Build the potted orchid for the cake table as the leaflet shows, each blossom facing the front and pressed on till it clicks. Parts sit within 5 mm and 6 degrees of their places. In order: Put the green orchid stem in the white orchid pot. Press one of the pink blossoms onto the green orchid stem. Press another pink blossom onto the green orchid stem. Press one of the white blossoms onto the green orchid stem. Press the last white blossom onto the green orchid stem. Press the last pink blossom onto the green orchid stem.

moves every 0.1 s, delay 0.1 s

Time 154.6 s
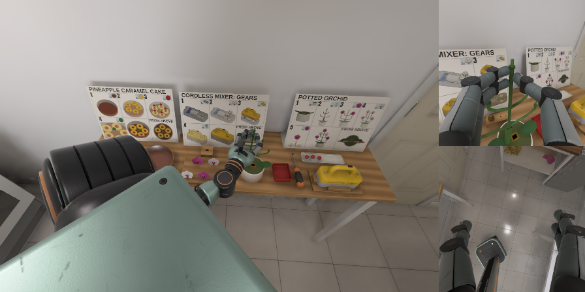C550 R643547191546589500523488403126t500425646i512574647m488574647e596543131 L532635380548500588588500452003t500509645i512490646m488490646e441627280 E550550

hold
hold
L503500501
L509501503
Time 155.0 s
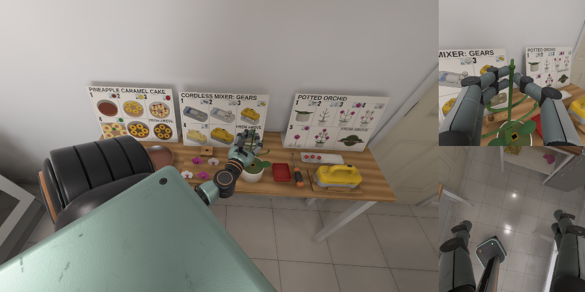C550 R643547191546589500523488403126t500425646i512574647m488574647e596543131 L532635380548500588588500452003t500509645i512490646m488490646e442628281 E550550

L511502503
L510502503
L507503502
L504503502
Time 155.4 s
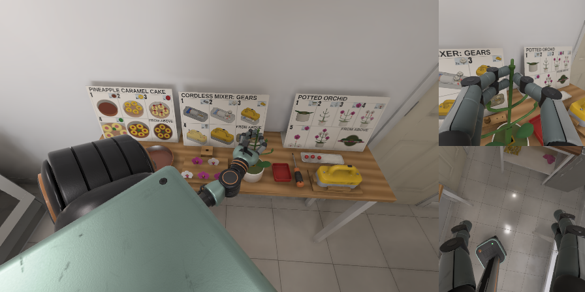C550 R643547191546589500523488403126t500425646i512574647m488574647e596543131 L537636381547500588588500453003t500509645i512490646m488490646e447629281 E550550

L501503501
L500504500
L499504500
L499505500
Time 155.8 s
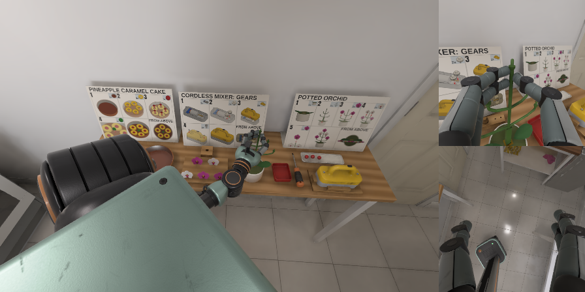C550 R643547191546589500523488403126t500425646i512574647m488574647e596543131 L538638382547500588588501453003t500509645i512490646m488490646e449629281 E550550

L499506500
L499506500
hold
L498500500
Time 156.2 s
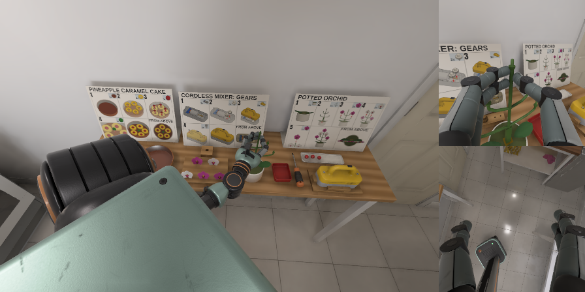C550 R643547191546589500523488403126t500425646i512574647m488574647e596543131 L538640382547500588588500453003t500509645i512490646m488490646e449630281 E550550

hold
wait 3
L498499501
hold
hold
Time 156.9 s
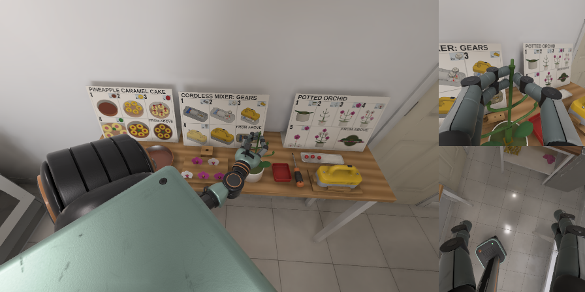C550 R643547191546589500523488403126t500425646i512574647m488574647e596543131 L538641382548500588588500452003t500509645i512490646m488490646e449630281 E550550

hold
L499504500
L499508500
L499511500499500500500
L499512500
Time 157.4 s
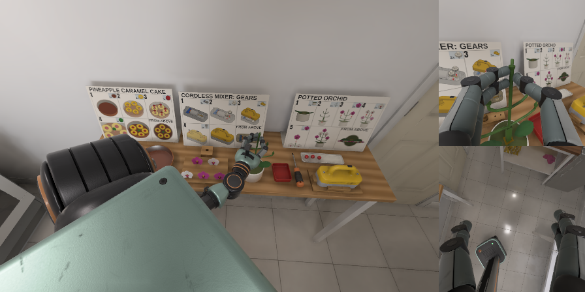C550 R643547191546589500523488403126t500425646i512574647m488574647e596543131 L538643382547500588588500453003t500509645i512490646m488490646e450630281 E550550

L498513500
L498511500
L498508500
L498505500
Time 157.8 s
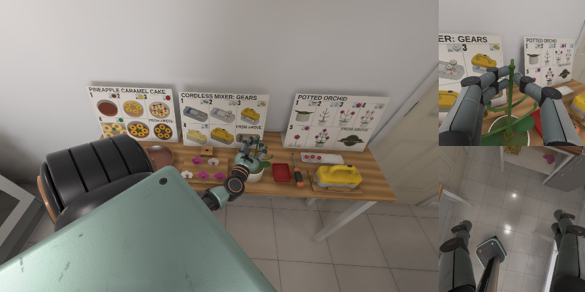C550 R643547191546589500523488403126t500425646i512574647m488574647e596543131 L538648382547501588588500453003t500509645i512490646m488490646e451630281 E550550

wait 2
L499500500t500494497i500505498m500505498
Lt500498499i500502499m500502499
Lt500501500i500499500m500499500
L498499500t500502500i500498500m500498500
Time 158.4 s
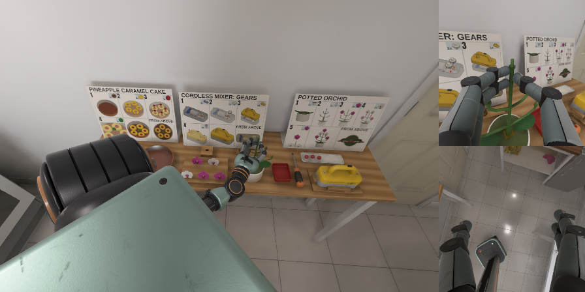C550 R643547191546589500523488403126t500425646i512574647m488574647e596543131 L538649382547501588588500453004t500510645i512489646m488489646e451630281 E550550

Lt500503500i500496500m500497500
Lt500504500i500496500m500496500
Lt500513500i500488500m500488500
Lt500520500i500481500m500481500
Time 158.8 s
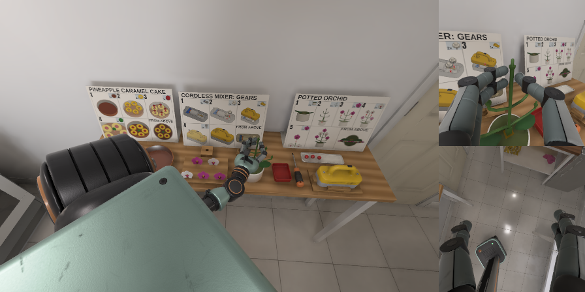C550 R643547191546589500523488403126t500425646i512574647m488574647e596543131 L538649382547501588588500453015t500516646i512484646m488484646e451630281 E550550

Lt500521500i500480500m500480500
hold
hold
hold
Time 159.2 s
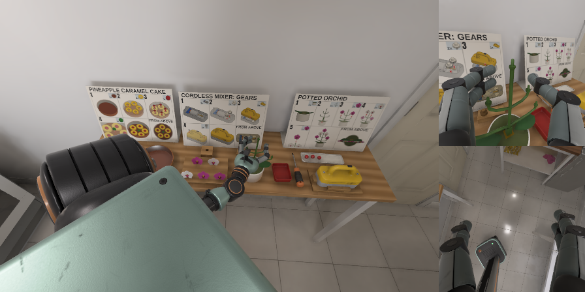C550 R643547191546589500523488403126t500425646i512574647m488574647e596543131 L538649382547501588588500453054t500536646i512465646m488465646e451630281 E550550

hold
hold
L493499490501501501500
L488500482502502503500
L488501484503503507500
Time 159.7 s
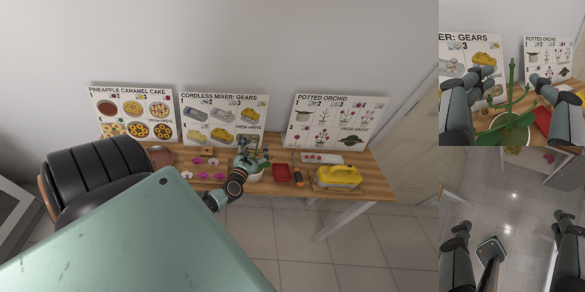C550 R643547191546589500523488403126t500425646i512574647m488574647e596543131 L536649378549501587587503451056t500537646i512464646m488464646e448629277 E550550

L491500491505505510500
L493501497507508513500
L495502500508509514500
L495502501508509515500
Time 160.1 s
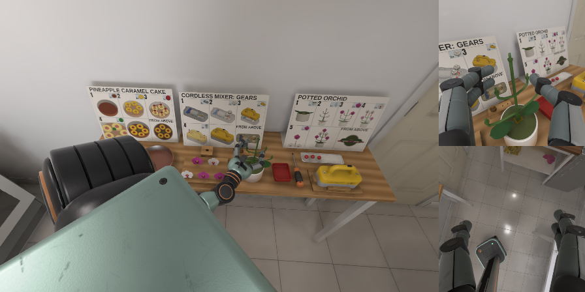C550 R643547191546589500523488403126t500425646i512574647m488574647e596543131 L534650376557502582579523444056t500537646i512464646m488464646e440627280 E550550

L495502501508508515500
L495502500508509515500
L496501499508509514500
L496501498508509514500
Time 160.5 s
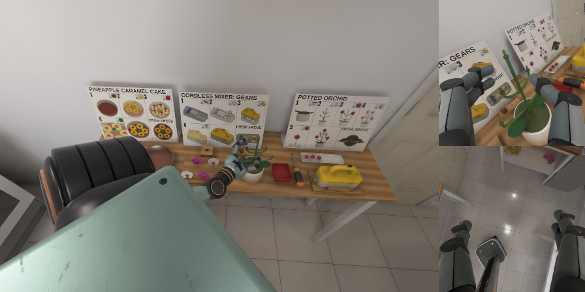C550 R643547191546589500523488403126t500425646i512574647m488574647e596543131 L532651375567507574564547439056t500537646i512464646m488464646e433624285 E550550

L496502498508509514500
L496502499509510514500
L496502499509510514500
L496502499509510514500
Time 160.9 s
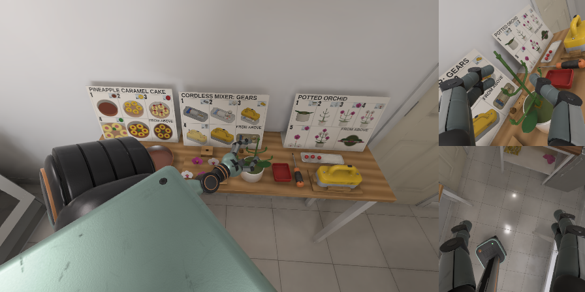C550 R643547191546589500523488403126t500425646i512574647m488574647e596543131 L531652374574513565542567439056t500537646i512464646m488464646e427621291 E550550

L496502498509510513500
L496502498509510513500
L496502498509510513500
L496502499509510513500
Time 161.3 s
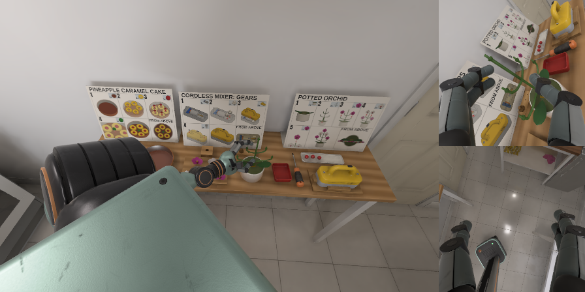C550 R643547191546589500523488403126t500425646i512574647m488574647e596543131 L530654373580520556518581444056t500537646i512464646m488464646e422616297 E550550

L495502499509510513500
L495502498509511513500
L496502498508511512500
L496502499509511512500
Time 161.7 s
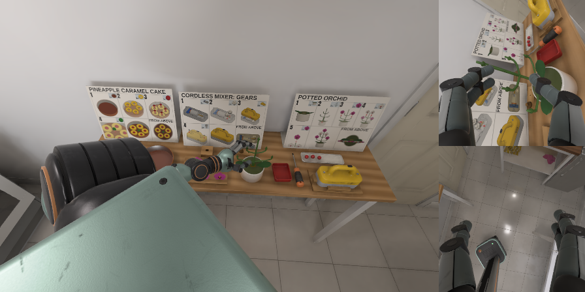C550 R643547191546589500523488403126t500425646i512574647m488574647e596543131 L529655373583530546493589455056t500537646i512464646m488464646e418611304 E550550

L495502499509512512500
L495501499509512512500
L495501499509511511500
L495502500509512512500
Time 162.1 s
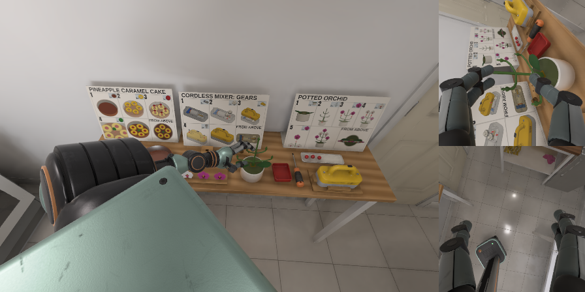C550 R643547191546589500523488403126t500425646i512574647m488574647e596543131 L527657372584540536470591470056t500537646i512464646m488464646e415606310 E550550

L495502500509512512500
L494501501509512511500
L494501502508512511500
L493501502508512512500
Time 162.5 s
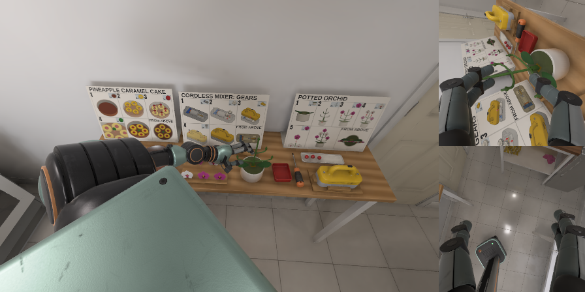C550 R643547191546589500523488403126t500425646i512574647m488574647e596543131 L525658372582550527450586490056t500537646i512464646m488464646e414601317 E550550

L493501502509512512500
L493502502509512511500
L492502503508512511500
L491502504508513512500
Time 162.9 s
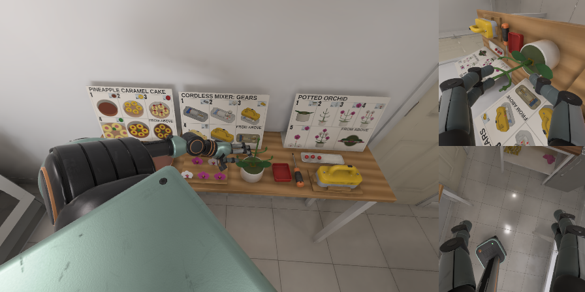C550 R643547191546589500523488403126t500425646i512574647m488574647e596543131 L522659373576561520436576511056t500537646i512464646m488464646e414596322 E550550

L491502504508513512500
L490502504507513512500
L488503505507513512500
L487503506507512511500
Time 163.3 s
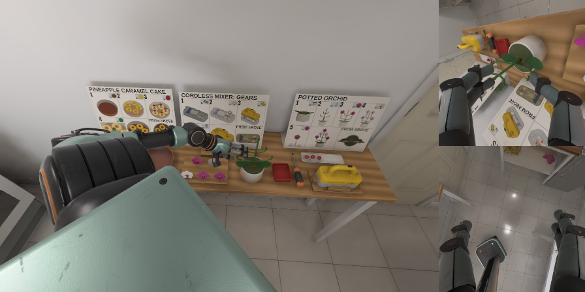C550 R643547191546589500523488403126t500425646i512574647m488574647e596543131 L518661375567573513428561533056t500537646i512464646m488464646e415593327 E550550

L487504506508513512500
L487504505507513512500
L486505506506514512500
L484506506506514512500
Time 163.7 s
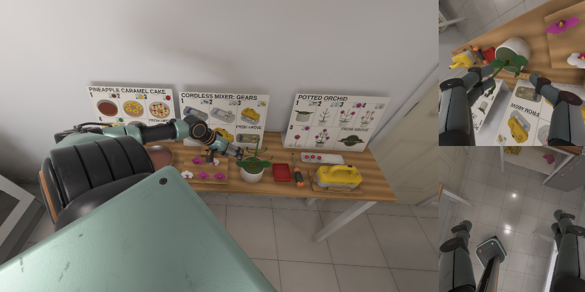C550 R643547191546589500523488403126t500425646i512574647m488574647e596543131 L512664378555583508427543553056t500537646i512464646m488464646e417593329 E550550

L484506506506513511500
L483506506505513511500
L482506506505515512500
L482507506505515512500
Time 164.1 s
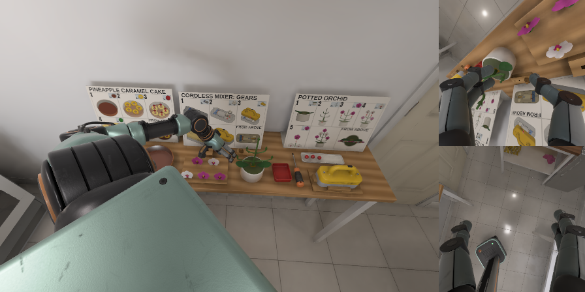C550 R643547191546589500523488403126t500425646i512574647m488574647e596543131 L504667381542591505434526571056t500537646i512464646m488464646e419594331 E550550

L483507506504513511500
L489504504502508507500
L496501501501503502500
hold
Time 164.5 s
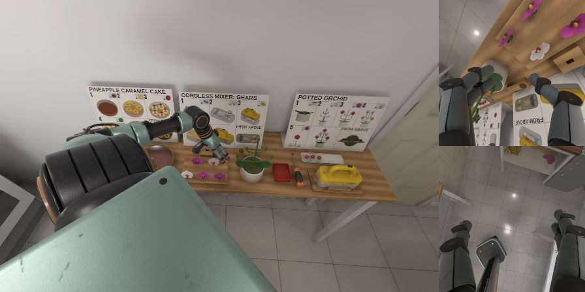C550 R643547191546589500523488403126t500425646i512574647m488574647e596543131 L500669383533594504442517580056t500537646i512464646m488464646e421596331 E550550

L499499499
hold
hold
hold
L500499499
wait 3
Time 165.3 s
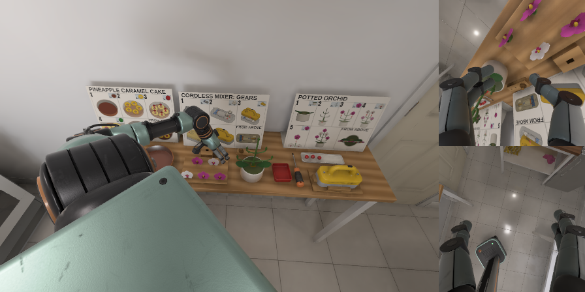C550 R643547191546589500523488403126t500425646i512574647m488574647e596543131 L500669383533594504442517580056t500537646i512464646m488464646e421596331 E550550

L491502502501506505500
L483506506503513509500
L481508508503515511500
L480509508503515511500
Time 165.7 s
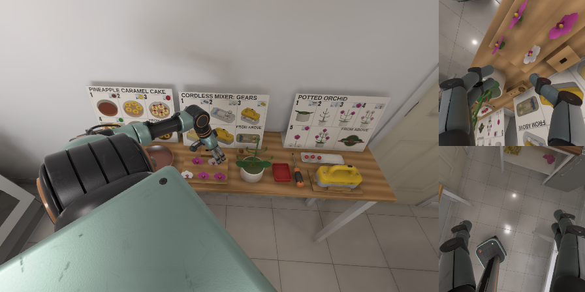C550 R643547191546589500523488403126t500425646i512574647m488574647e596543131 L494672385523597503453509588056t500537646i512464646m488464646e423598331 E550550

L480508507502516511500
L480508507501516512500
L480508508501515511500
L480509509501515511500
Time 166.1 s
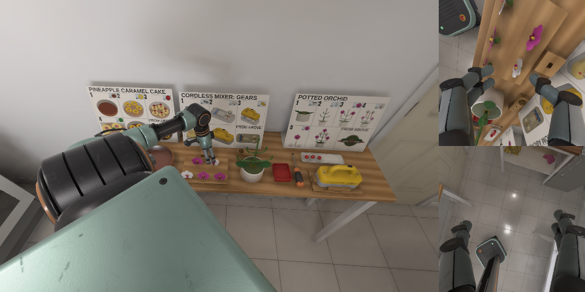C550 R643547191546589500523488403126t500425646i512574647m488574647e596543131 L485676388507600501474501597056t500537646i512464646m488464646e428602331 E550550

L481508509501516511500
L482508509500516511500
L482508510500516511500
L483508510500515510500
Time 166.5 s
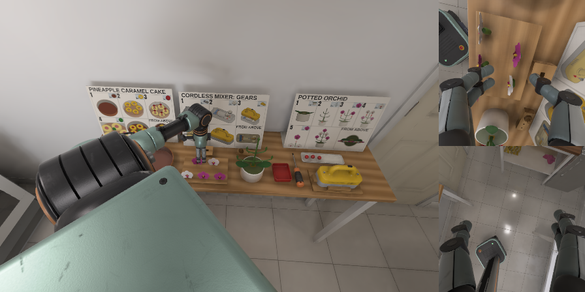C550 R643547191546589500523488403126t500425646i512574647m488574647e596543131 L477680393491600501499499600056t500537646i512464646m488464646e434606331 E550550

L490504506500509506500
hold
L499499499
hold
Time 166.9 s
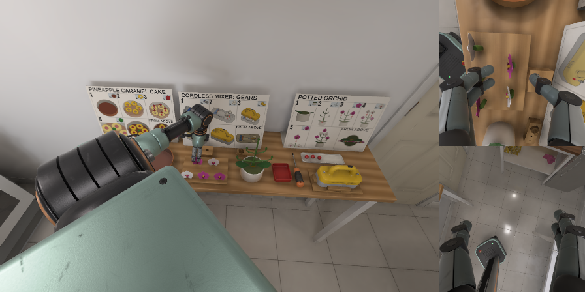C550 R643547191546589500523488403126t500425646i512574647m488574647e596543131 L474681394486599502507499600056t500537646i512464646m488464646e436607331 E550550

L499500500t500496500i500504500m500504500
L498506500t500495500i500505500m500505500
L498513500t500495500
L498517500t500495500i500505500m500505500
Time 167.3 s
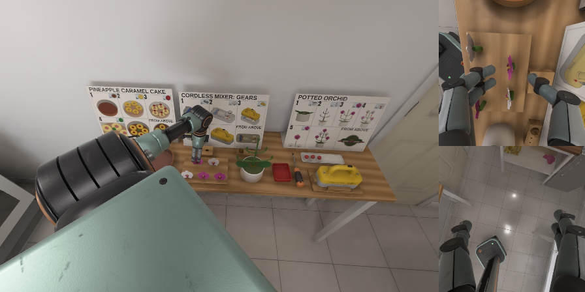C550 R643547191546589500523488403126t500425646i512574647m488574647e596543131 L474684395486599502506499600048t500533646i512468646m488468646e438608330 E550550

L497518500t500495500i500505500m500505500
L497518499t500495500i500505500m500505500
L497516499501500501500t500495500i500505500m500505500
L498513499t500495500i500505500m500505500
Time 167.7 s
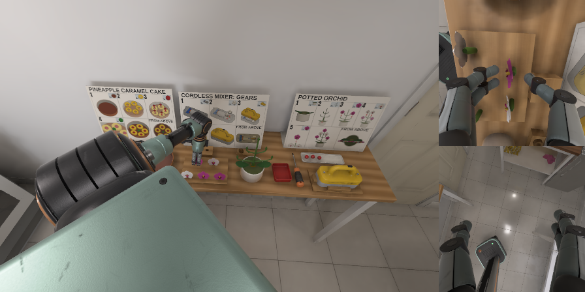C550 R643547191546589500523488403126t500425646i512574647m488574647e596543131 L473691395486599502506499600038t500528646i512473646m488473646e440610329 E550550

L499510500t500495500i500505500m500505500
L499506500t500495500i500505500m500505500
L499504499t500495500i500505500m500505500
Lt500495500i500505500m500505500
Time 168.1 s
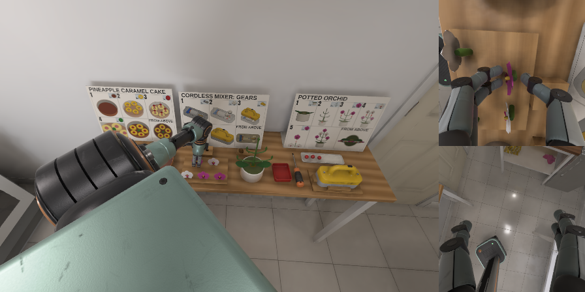C550 R643547191546589500523488403126t500425646i512574647m488574647e596543131 L473695395485599502506499600025t500521646i512479646m488479646e443612328 E550550

Lt500495500i500505500m500505500
L499499500t500495500i500505500m500505500
Lt500495500i500505500m500505500
Lt500499500i500501500m500501500
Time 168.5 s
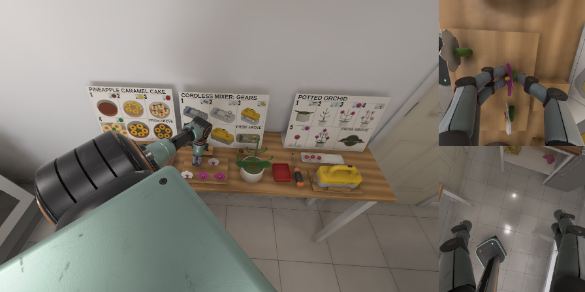C550 R643547191546589500523488403126t500425646i512574647m488574647e596543131 L473696395485599502506499600017t500517646i512483647m488483647e444612328 E550550

L499498500t500487494i500509496m500510496
L499494500t500474486i500519491m500519491
L499489499t500467479i500525487m500526487
L499481499500499500500t500468481i500525488
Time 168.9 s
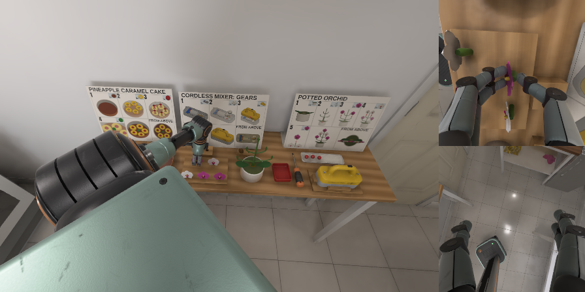C550 R643547191546589500523488403126t500425646i512574647m488574647e596543131 L473693395485599503506498600013t500514645i512484646m488484646e442611328 E550550

L499475499
L500471499i500526488m500526487
L501471499500499499500t500470482
L501481499
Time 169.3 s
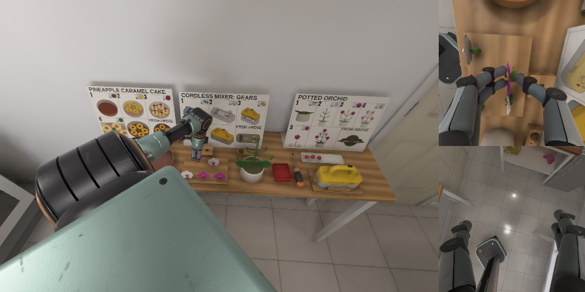C550 R643547191546589500523488403126t500425646i512574647m488574647e596543131 L473682395485599503505498600013t500514644i512484646m488484646e436607331 E550550

hold
hold
L500499500
hold
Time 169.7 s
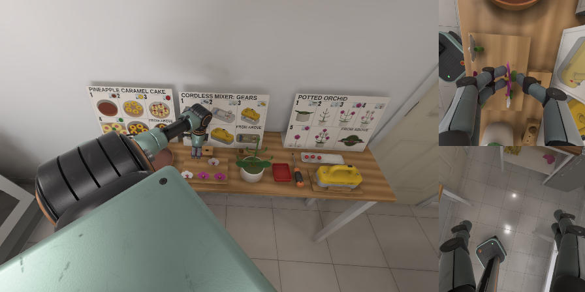C550 R643547191546589500523488403126t500425646i512574647m488574647e596543131 L474680395486599502505498600013t500514644i512484646m488484646e435606331 E550550

hold
L520494505504501499500
L542488511507503498500
L552485513506502496500
L552485512504499494500
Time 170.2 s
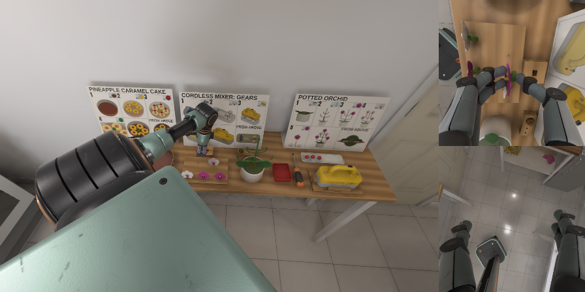C550 R643547191546589500523488403126t500425646i512574647m488574647e596543131 L486677398488599508507492599013t500514644i512484646m488484646e446610331 E550550

L551485511503497492500
L550485510501496490500
L550485509499495490500
L549485509498495491500
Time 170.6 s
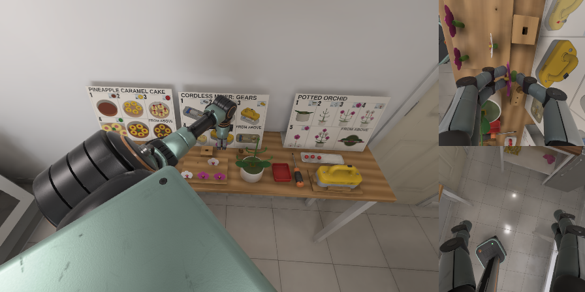C550 R643547191546589500523488403126t500425646i512574647m488574647e595543131 L505672403498599511502489599013t500514644i512484646m488484646e457612333 E550550

L550484508498496492500
L552484506498497494500
L550484502499499497500
L550484498499501499500
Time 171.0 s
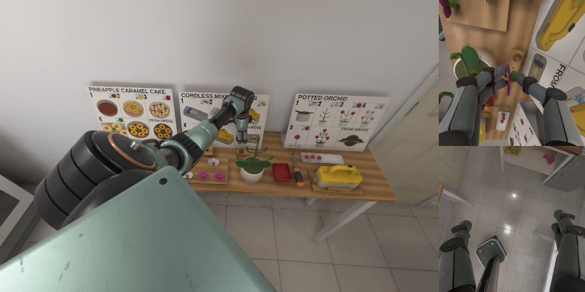C550 R643547191546589500523488403126t500425646i512574647m488574647e596543131 L528665406509599507495493600013t500514644i512484646m488484646e476608337 E550550

L548484491498502502500
L548485483498504506500
L539489472497505510500
L529493462495505512500
